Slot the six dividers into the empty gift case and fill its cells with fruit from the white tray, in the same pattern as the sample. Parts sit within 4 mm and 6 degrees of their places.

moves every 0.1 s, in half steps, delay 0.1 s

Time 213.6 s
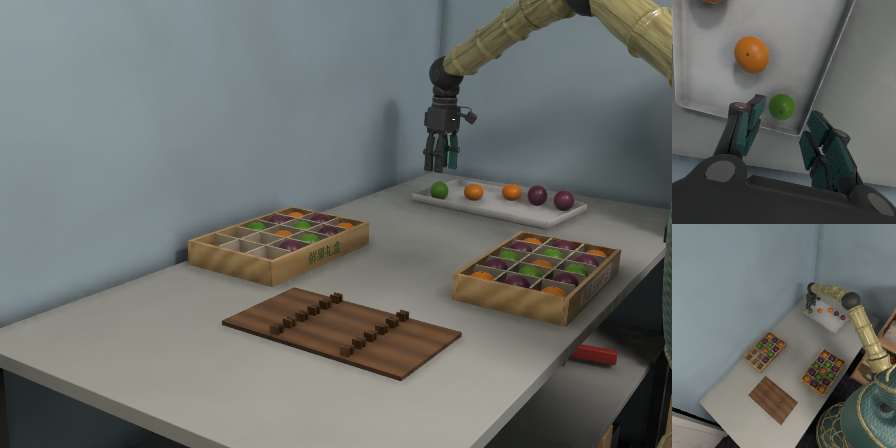C516 R568612786500600500438500422056e627501696

R499544502
R500544500
R501538498
R499522497
R499512497
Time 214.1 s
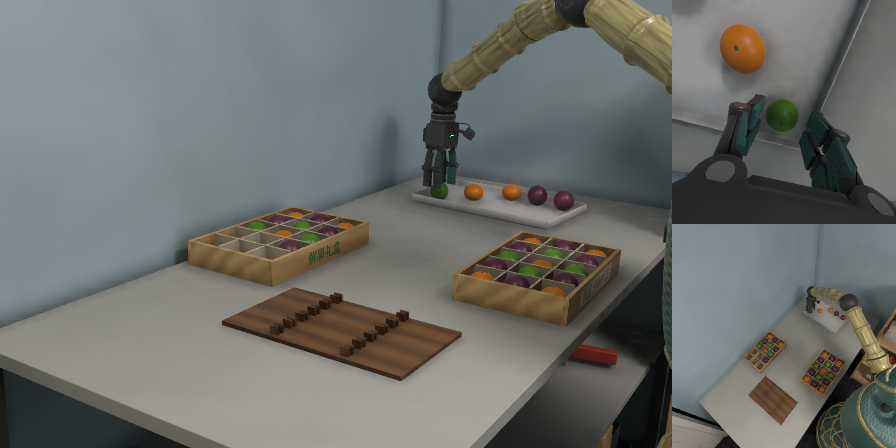C516 R568623786500600500438500422056e625507698

hold
hold
hold
R500498500500500500482
hold
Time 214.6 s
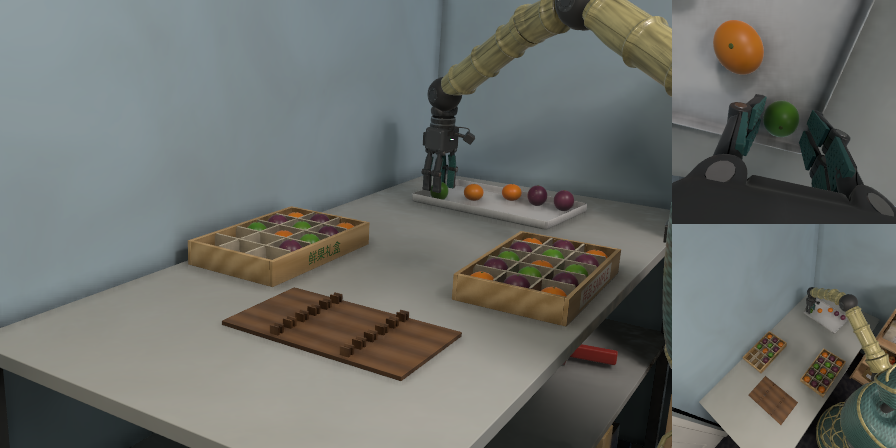C516 R568625786500600500437500422056e625508698

hold
hold
hold
R501498498500500500496
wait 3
R499488497
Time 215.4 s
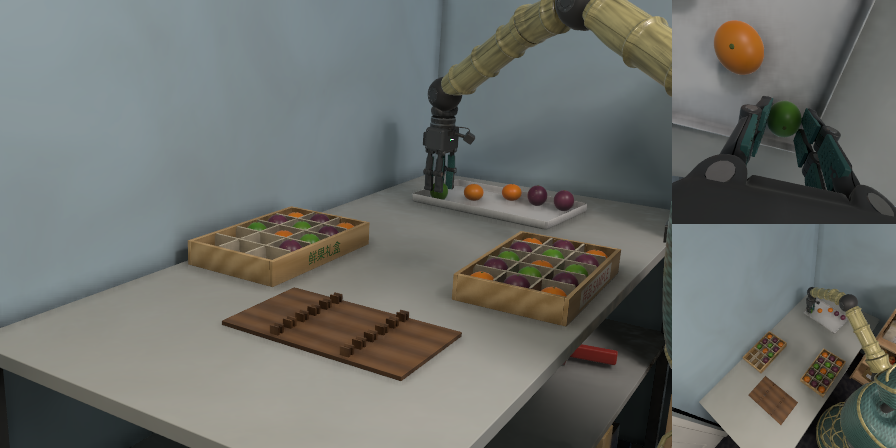C516 R568625786500600500437500422041e625508698

R499476497
R498452499
R498434495
R484422477
R466426455
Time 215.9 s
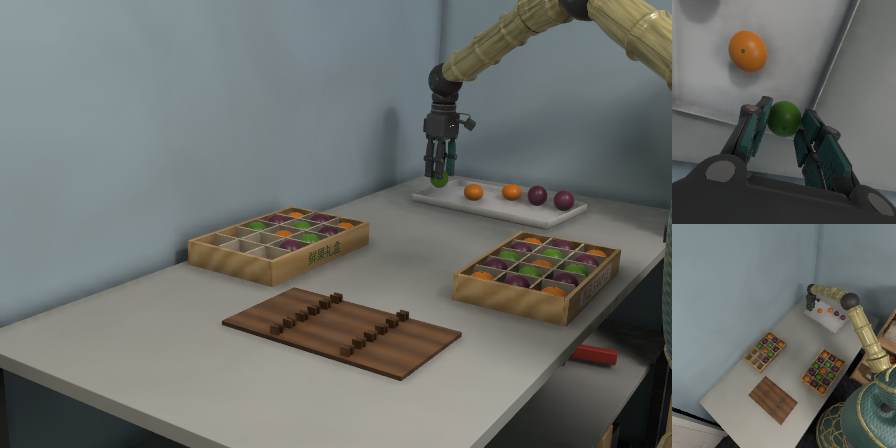C516 R567614785500600500437500422040e627503697

R448446433501498498500
R437470419
R435490414500498500500
R433496413
R433498413
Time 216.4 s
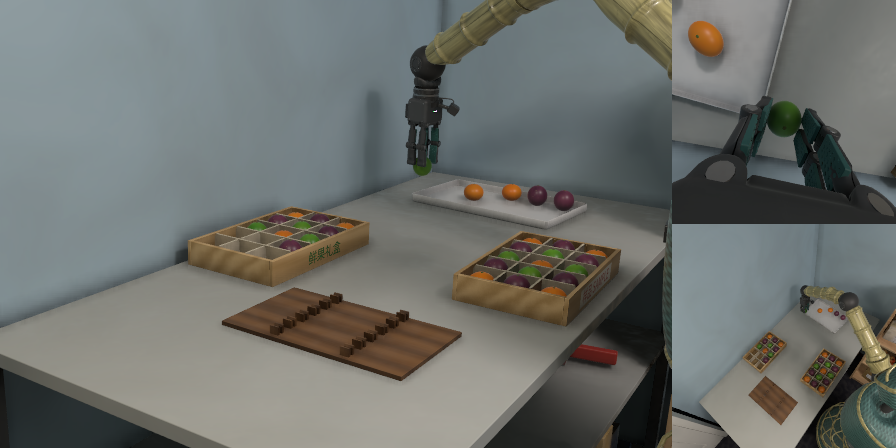C516 R552604766500600501439501421040e621491685

R432498410498498499500
R431498412
R431500412500498500500
R433498413499498502500
R434498411499498502500
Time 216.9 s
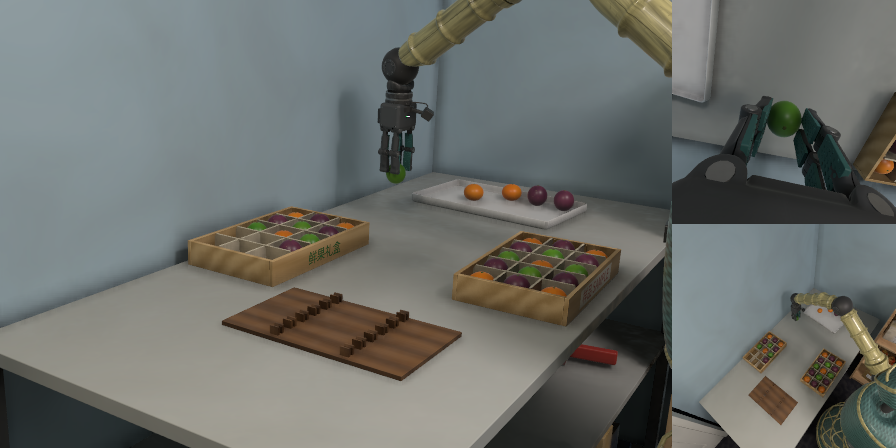C516 R534605743500600500440501420040e610487672

R433498413499498502500
R431498412500498500500
R433498413500498500500
R433498413
R435500414500498500500
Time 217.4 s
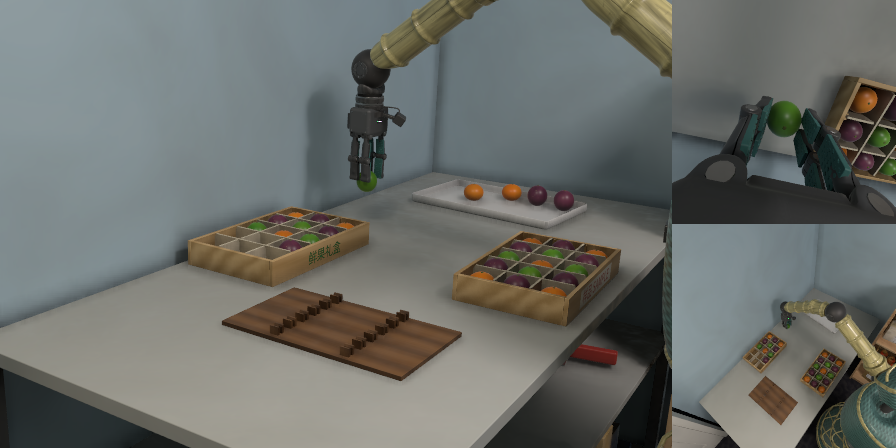C516 R516604719500600500441500419040e599485658

R433500413
R431500412498498499500
R431498412499498502500
R433498413499498502500
R435498414
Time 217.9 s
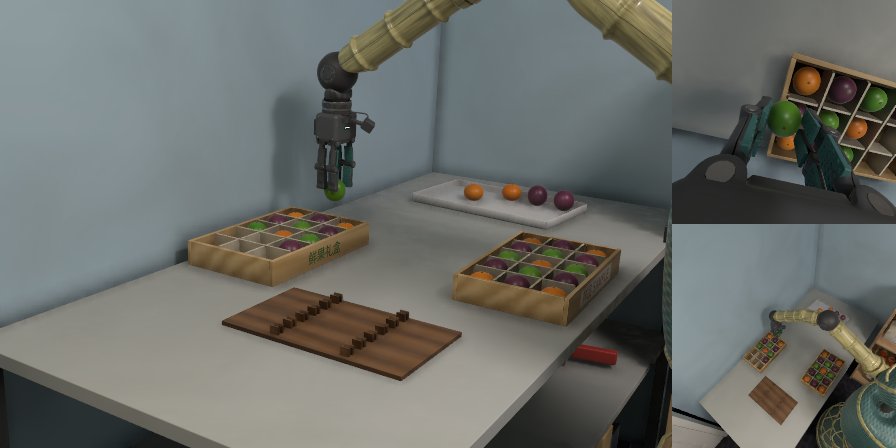C516 R498604695500600500443500418040e589487645

R433498413500498500500
R433500413500498500500
R433500413499498502500
R434500415499498502500
R439500422500498500500
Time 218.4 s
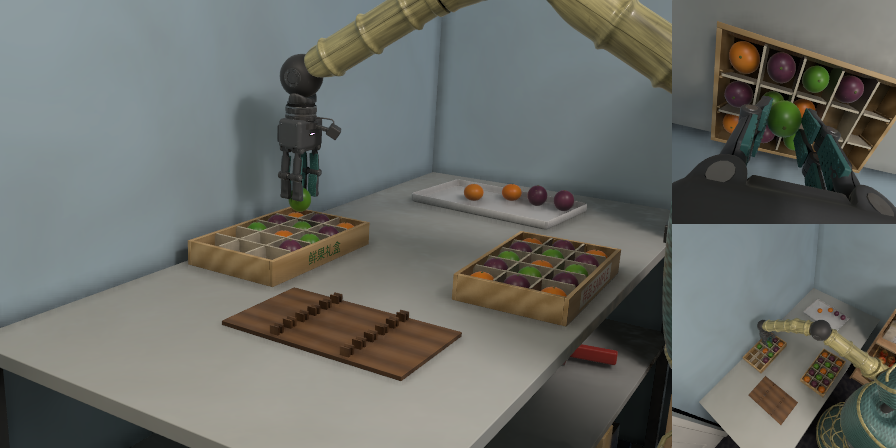C516 R480604672500600500444500417040e579492631

R446502428500498500500
R452504437
R461508451499498502500
R472514462
R480516473
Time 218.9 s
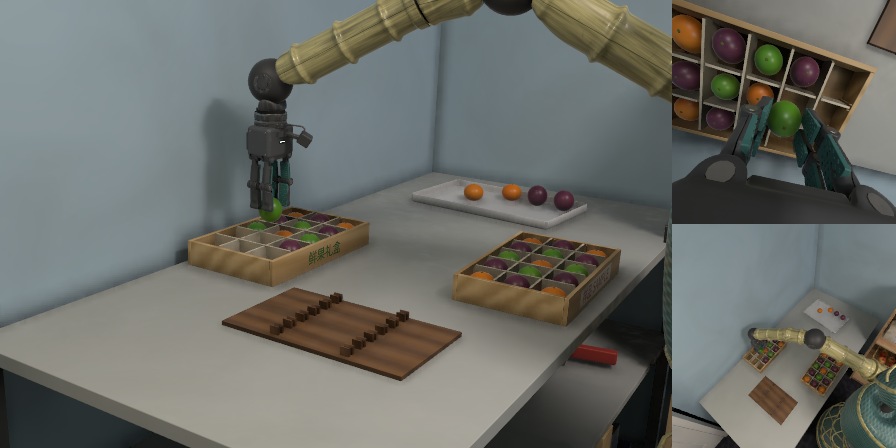C516 R467606655500600500445500416040e572500622

R487514485e494512508
R494510493e500506518
R500504500e502502514
hold
hold
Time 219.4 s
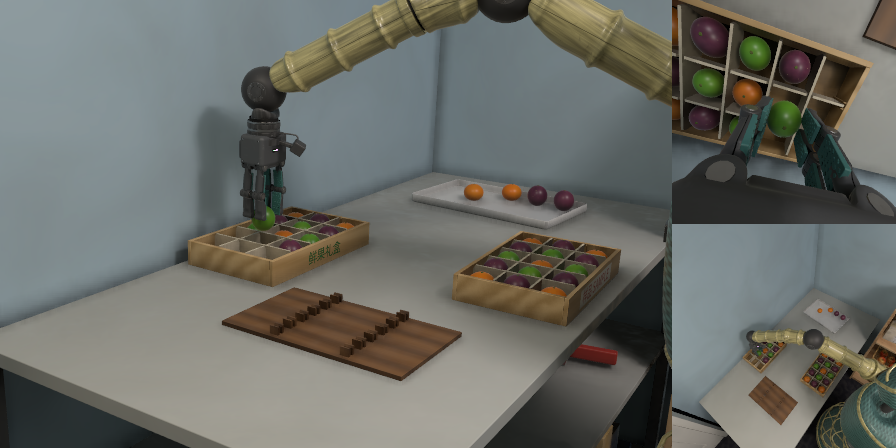C516 R465609652500600500445500416040e570503623

hold
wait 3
R502500501
hold
hold
hold
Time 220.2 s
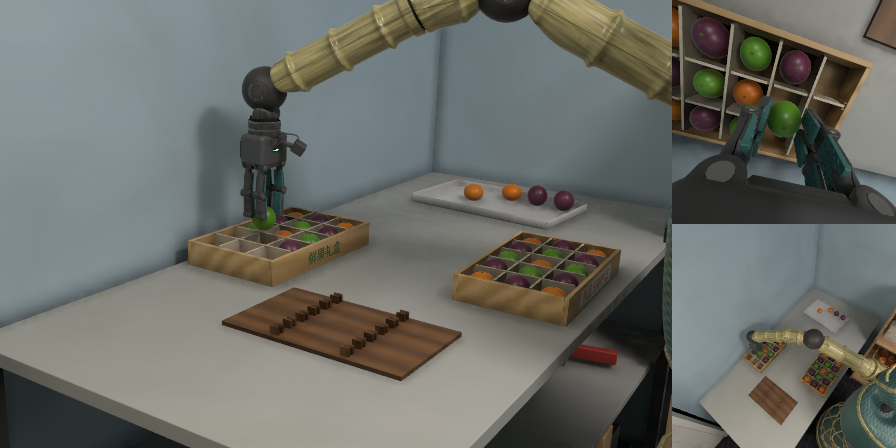C516 R465609653500600500445500416040e571502623

R500508500
R500518500
R500532500
R502538501
R502540501
R500532500
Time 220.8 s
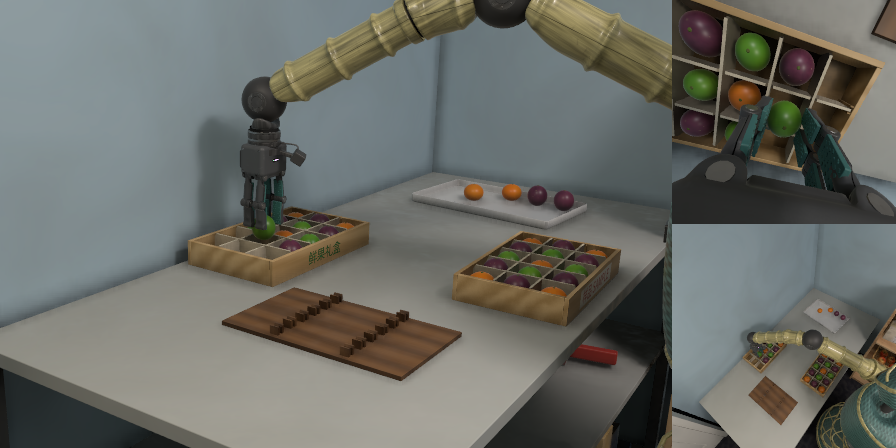C516 R465615653500600500445500416040e569505623

R500520500
R500510500
R500504500
R500502500500500500513
hold
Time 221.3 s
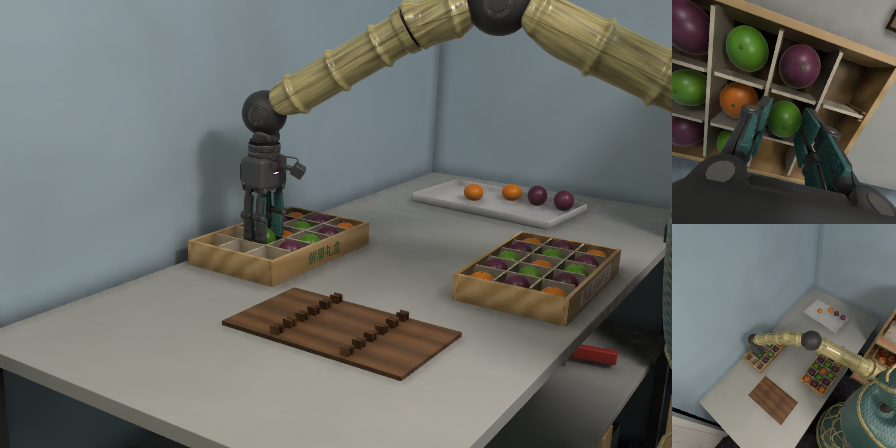C516 R465620653500600500445500416040e568508624

hold
hold
hold
hold
R500490500
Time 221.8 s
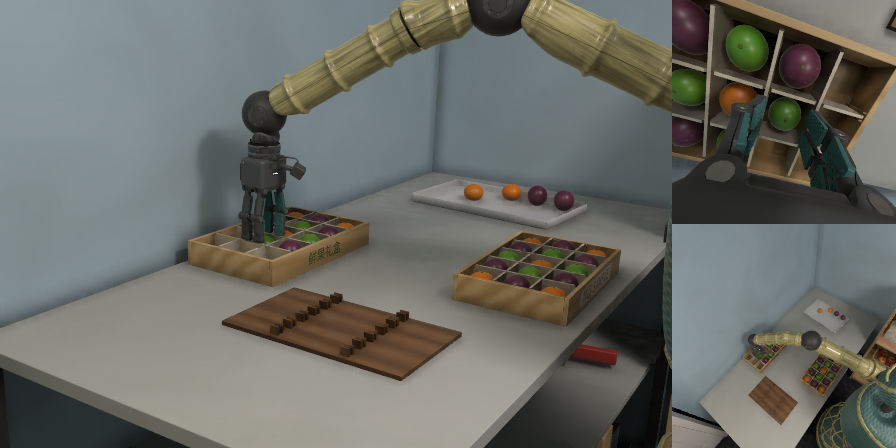C516 R465620653500600500445500416054e568508624

R502476501
R507456503
R517444510
R543450531
R568468552
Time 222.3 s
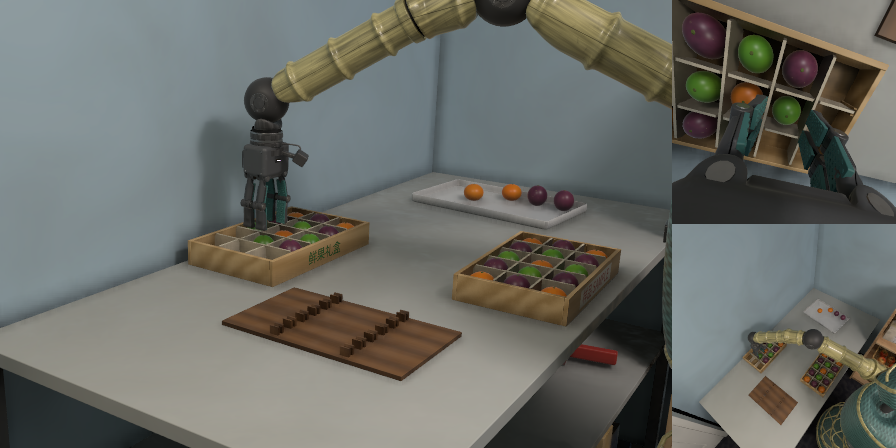C516 R466612654500600500445500416054e571503624

R584484565500502500500
R587494568
R589498569
R589498569499502497500
R592500568
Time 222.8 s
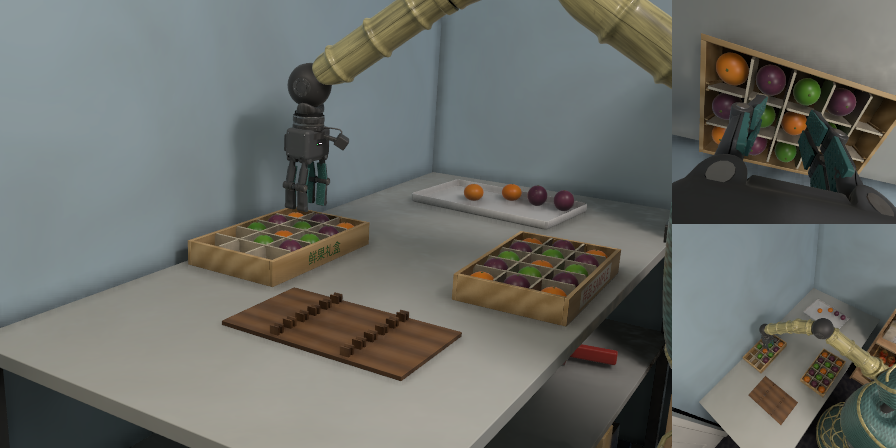C516 R488608670499600500445500417054e583487633

R590500567
R589498569500502500500
R588498566500502500503
R589498569501502498500
R590500567
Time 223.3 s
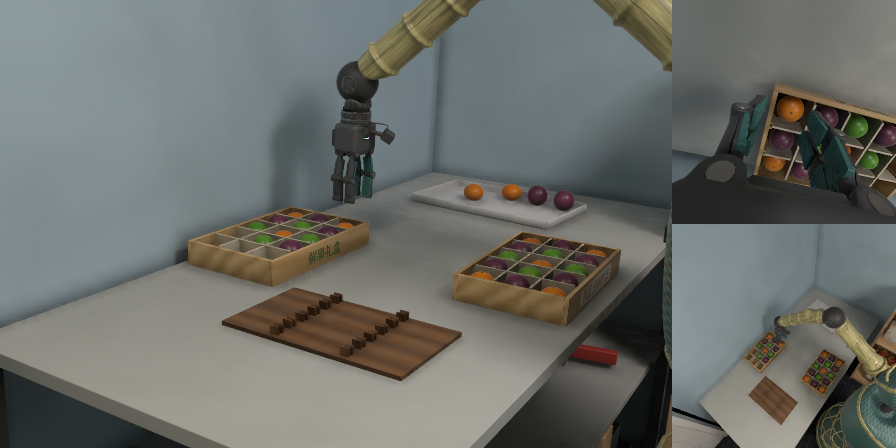C516 R512608689499600500443499418055e597478645

R588498566
R588500566500502500500
R587498568
R588500566501502498500
R590500567
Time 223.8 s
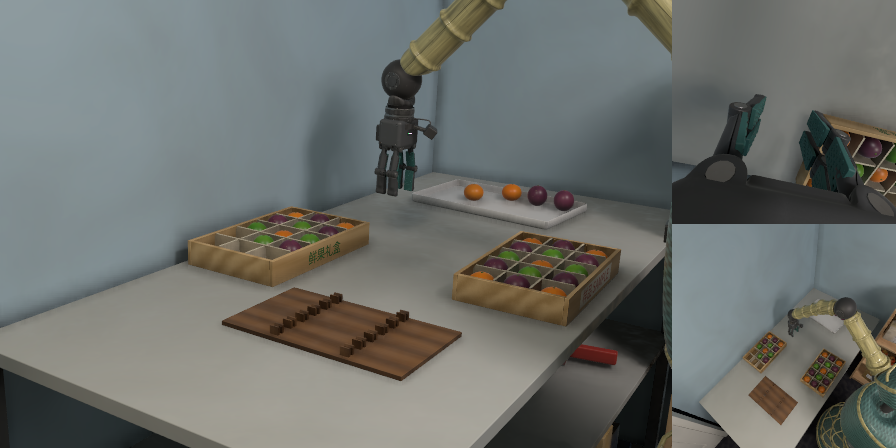C516 R536608707499600500442499418057e611472656

R590498567
R589498569500502500500
R589498569
R588500566501502498500
R588500566
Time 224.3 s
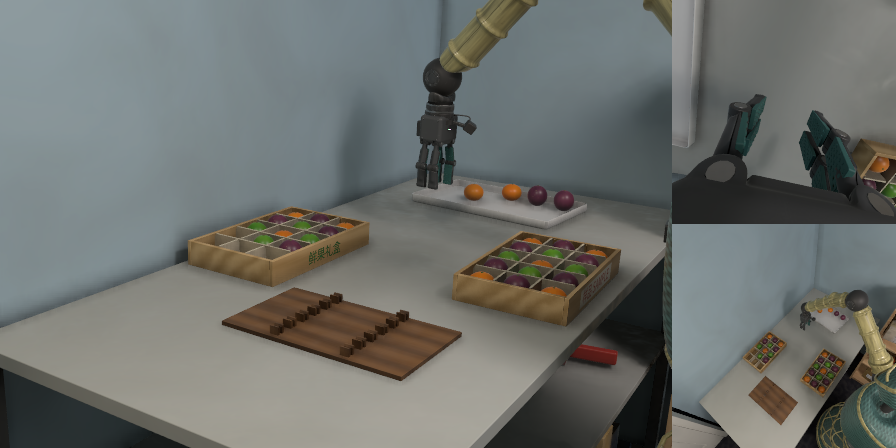C516 R560608726499600500441499419057e627469668

R589498569501502498500
R590498567
R588500566
R588500566500502500503
R586498565
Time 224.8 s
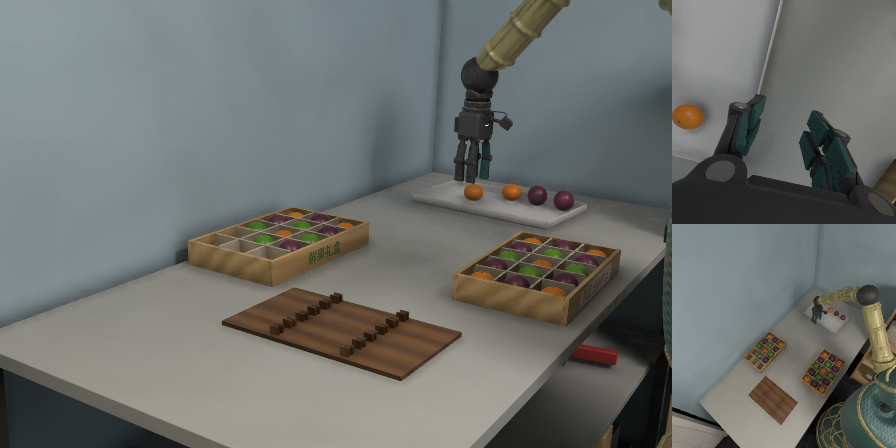C516 R584608744500600500440500420057e642470678

R587498568
R589498569501502498500
R588500566
R582498561
R577500557503502499500
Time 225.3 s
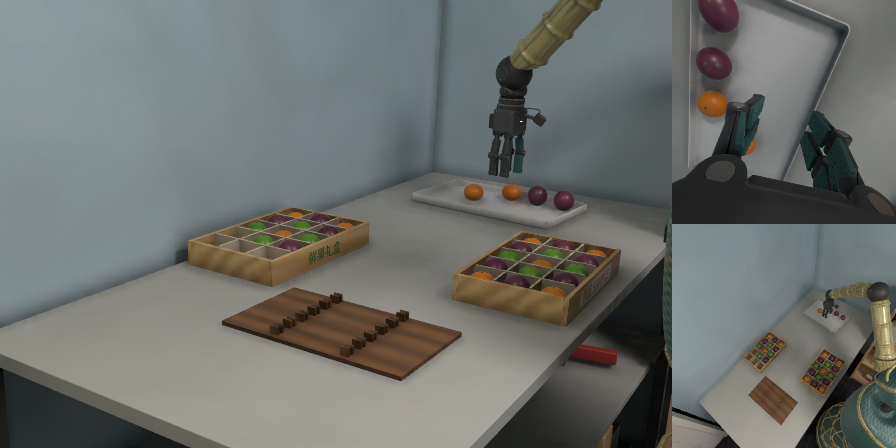C516 R607608763500600499439499421060e658473687

R570500553
R560502546
R552502540
R544506532
R533508524
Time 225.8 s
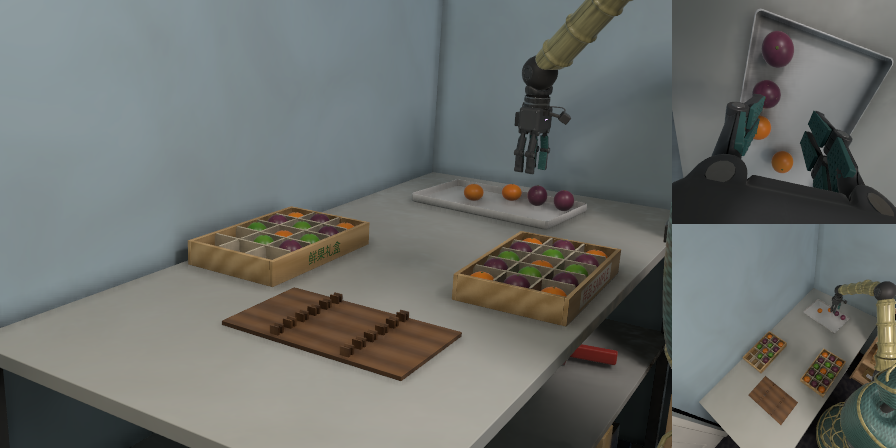C516 R624609776500600500438500421060e669477693

R523510517
R514510509
R507508503
hold
hold
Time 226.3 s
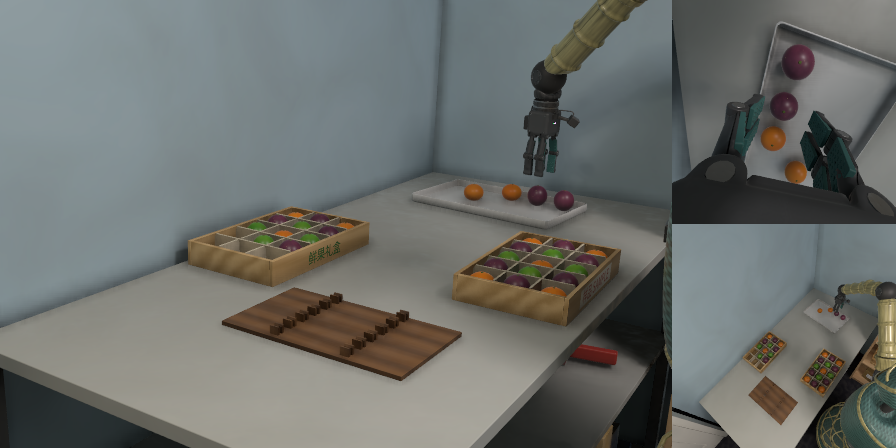C516 R631611781500600500438500422060e672480696

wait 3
R499498497
hold
R499498497
hold
hold
R498508499
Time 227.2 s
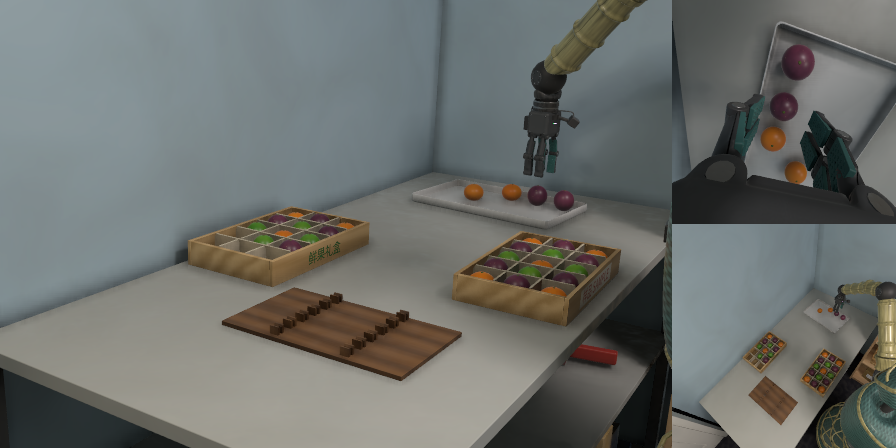C516 R631612781500600500438500422060e672480696

R501518498
R501532498e502518514
R501542498
R501542498
R498534499
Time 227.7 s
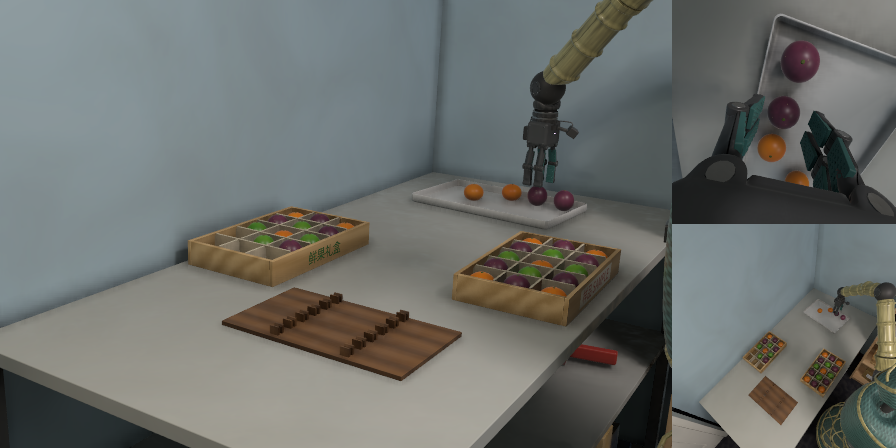C516 R631619781500600500438500422060e672483698

R499522497
R501510498
R501502498
hold
hold
hold
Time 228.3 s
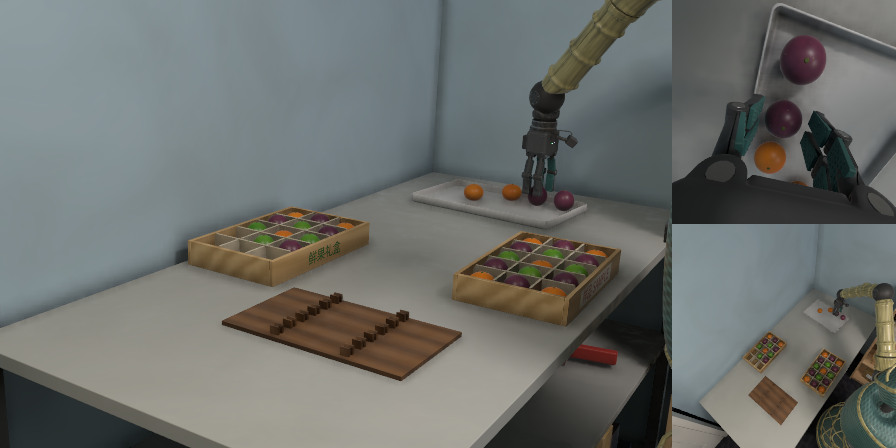C516 R631624781500600500438500422060e671486700

R498498499500500500481
hold
hold
R501498498
R501498498500500500495
hold
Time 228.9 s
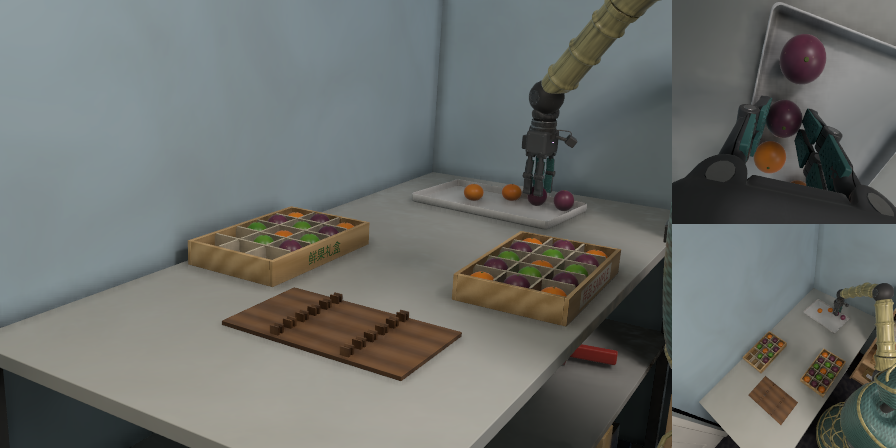C516 R631624781500600500438500422043e671486700

hold
hold
R500488500
R500474500
R499452497
R494436493
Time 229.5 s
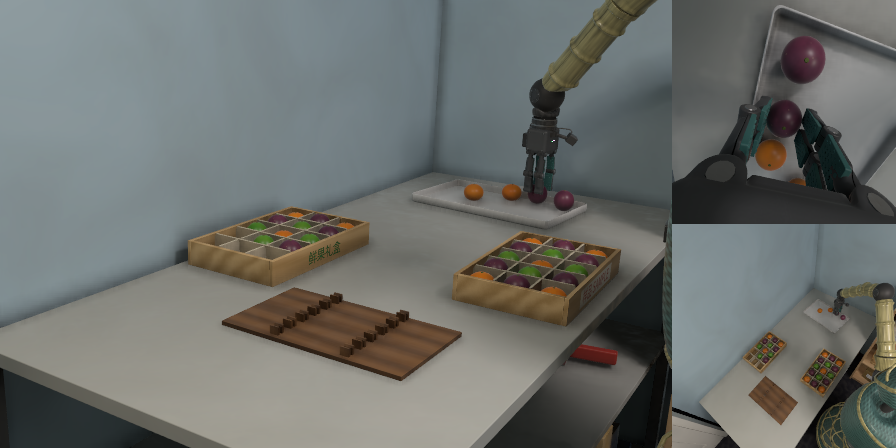C516 R631622781500600500438500422042e671485700

R475428482
R453430469500498500500
R429450453
R414474444498496499500
R409492439498496499500
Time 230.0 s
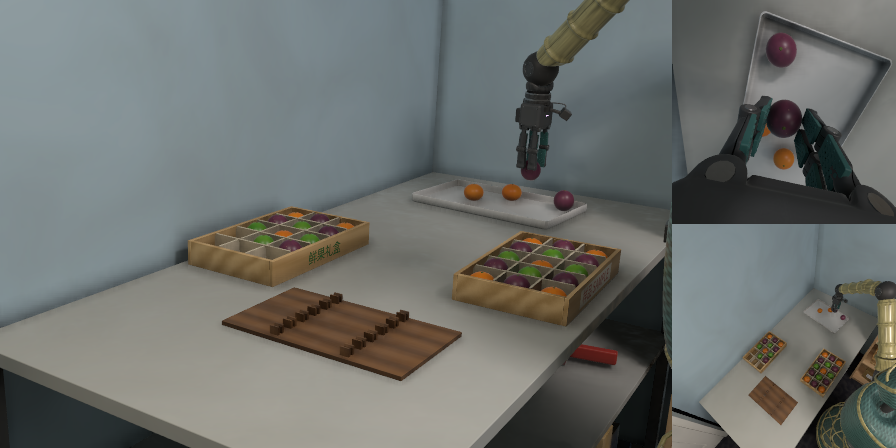C516 R624606777500600501439500421042e668475691

R408498438500494500500
R408498438
R408498437499496502500
R408498438499496502500
R409498439500494500500
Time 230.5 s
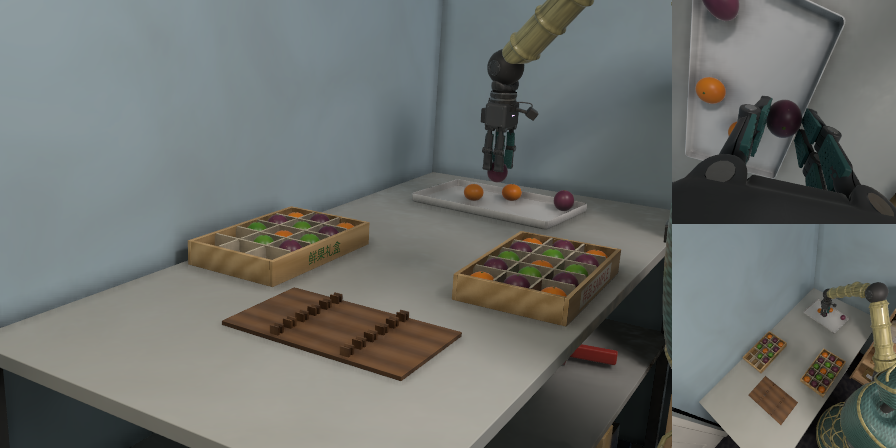C516 R598605759500600500442500419042e652471683

R409498439e449498476
R408498438499496502500e451500477
R409498439499496502500e448502475
R409500439499496502500
R408498438500494500500
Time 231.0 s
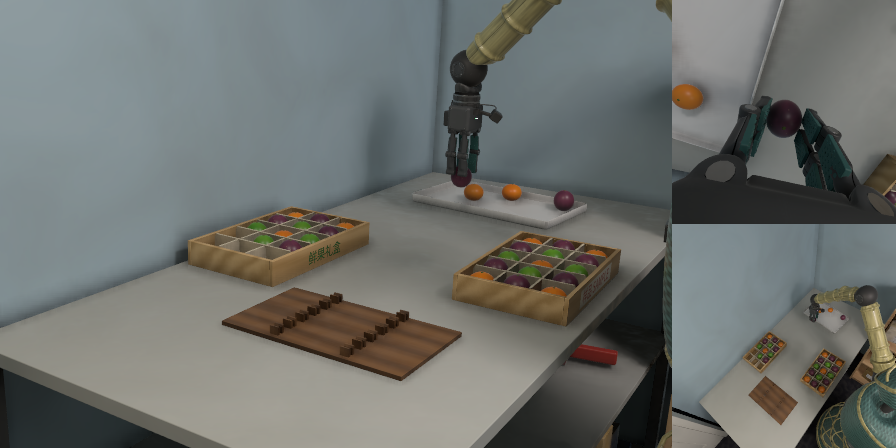C516 R573605742500600500445500416042e637470676

R408498438500494500500
R409498439499496502500
R409500439499496502500
R409498439499496502500
R409498439500496500500
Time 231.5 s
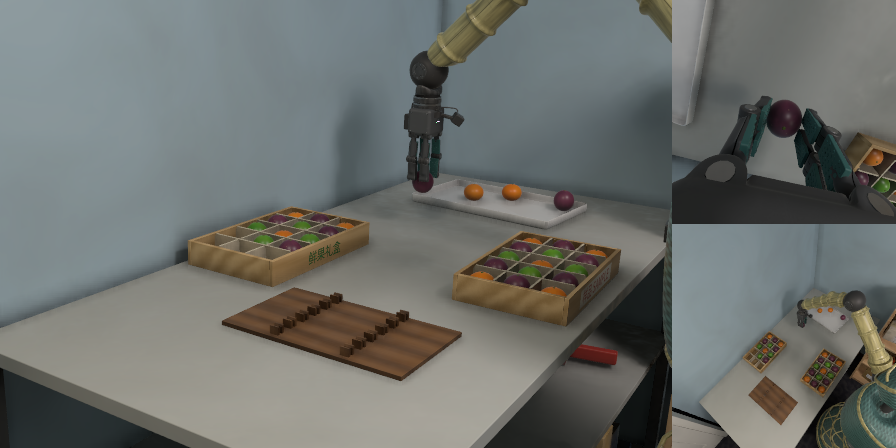C516 R548605726500600500449500414042e621472667

R409500439500496500500
R407500440499496502500
R408500441499494502500
R409498439
R409498439502496501500
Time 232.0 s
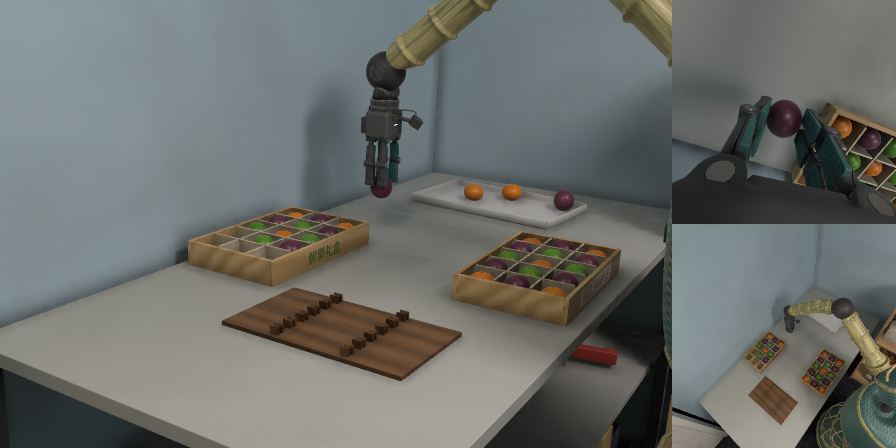C516 R523605710500600500453500412042e606478658

R408498438502496501500
R409500439500496500500
R409500439499494502500
R409500439
R409500439499496502500
